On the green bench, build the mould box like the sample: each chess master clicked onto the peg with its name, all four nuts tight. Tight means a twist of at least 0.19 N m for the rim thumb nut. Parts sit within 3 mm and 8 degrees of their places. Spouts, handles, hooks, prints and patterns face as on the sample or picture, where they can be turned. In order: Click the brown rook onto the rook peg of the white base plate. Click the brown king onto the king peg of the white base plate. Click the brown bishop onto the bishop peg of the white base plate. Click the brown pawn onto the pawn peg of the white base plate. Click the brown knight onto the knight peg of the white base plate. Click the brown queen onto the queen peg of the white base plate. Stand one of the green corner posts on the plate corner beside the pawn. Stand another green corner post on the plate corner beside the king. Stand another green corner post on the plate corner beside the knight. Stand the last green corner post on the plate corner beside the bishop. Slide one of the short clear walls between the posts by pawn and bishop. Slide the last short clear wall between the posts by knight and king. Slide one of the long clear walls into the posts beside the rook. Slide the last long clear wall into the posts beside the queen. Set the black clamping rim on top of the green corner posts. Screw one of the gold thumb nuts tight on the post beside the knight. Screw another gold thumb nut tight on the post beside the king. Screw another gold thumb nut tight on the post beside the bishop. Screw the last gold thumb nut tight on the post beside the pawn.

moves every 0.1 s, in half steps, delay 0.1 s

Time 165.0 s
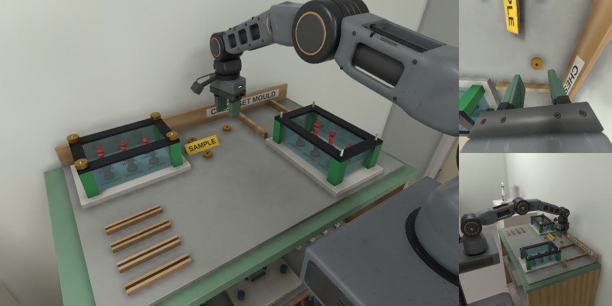C535 R500601446500600500428500570044e543525377

R500502500
hold
R502506501
R500538504
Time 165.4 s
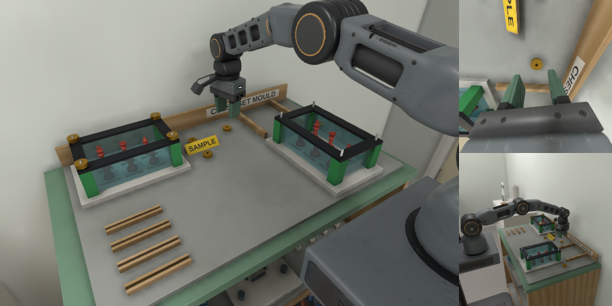C535 R500602446500600500429500570044e542525377

R497572505
R498568503
R499540502
R500516500
